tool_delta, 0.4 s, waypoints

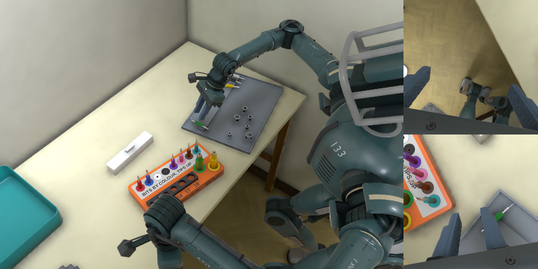R -2 930 907, -38 91 -17, -41 0 91, 29. L -63 809 326, 0 100 0, -13 0 99, 110. Base. Camera 1060, 0 76 66, 100 -1 0

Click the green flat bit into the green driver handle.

R497527493492475525500 L500500500499500501500 B500500500
